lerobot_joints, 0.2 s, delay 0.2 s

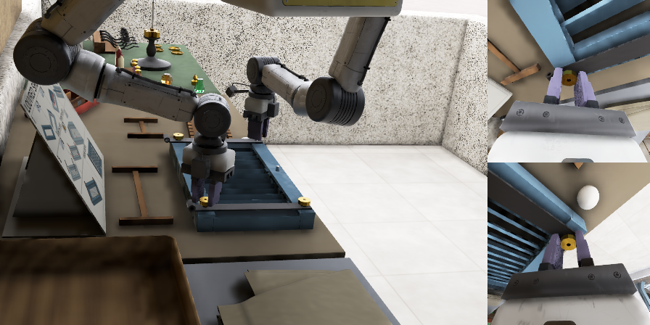R joints 1 -11 7 93 -11 -94 142, 405 -203 865, 0 0 -100, 51 -86 0, 24. L joints 39 32 -127 123 15 -77 -116, 89 137 869, 0 0 -100, -81 -59 0, 24. Torso joints 558. Base. Camera -943 766 1412, 77 -53 -36, -54 -84 9
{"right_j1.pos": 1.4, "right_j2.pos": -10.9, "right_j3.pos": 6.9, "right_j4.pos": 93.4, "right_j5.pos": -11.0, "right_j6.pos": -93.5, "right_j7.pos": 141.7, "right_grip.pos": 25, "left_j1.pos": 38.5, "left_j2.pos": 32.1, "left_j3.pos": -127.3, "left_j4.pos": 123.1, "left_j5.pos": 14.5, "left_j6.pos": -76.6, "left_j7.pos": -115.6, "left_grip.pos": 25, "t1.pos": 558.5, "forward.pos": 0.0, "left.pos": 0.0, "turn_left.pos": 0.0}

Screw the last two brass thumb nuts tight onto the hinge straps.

{"right_j1.pos": 1.4, "right_j2.pos": -10.4, "right_j3.pos": 6.3, "right_j4.pos": 93.4, "right_j5.pos": -10.5, "right_j6.pos": -93.7, "right_j7.pos": 143.2, "right_grip.pos": 41, "left_j1.pos": 38.1, "left_j2.pos": 32.4, "left_j3.pos": -126.9, "left_j4.pos": 123.4, "left_j5.pos": 13.8, "left_j6.pos": -76.7, "left_j7.pos": -116.7, "left_grip.pos": 41, "t1.pos": 557.2, "forward.pos": 0.2, "left.pos": 0.0, "turn_left.pos": 0.0}
